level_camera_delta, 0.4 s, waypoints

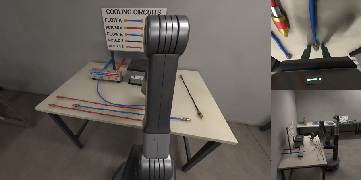R 227 555 515, 49 87 4, -10 1 100, 36. Base. Camera 571, 0 64 77, 100 0 0

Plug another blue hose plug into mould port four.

R500500500501500499464 B500500500
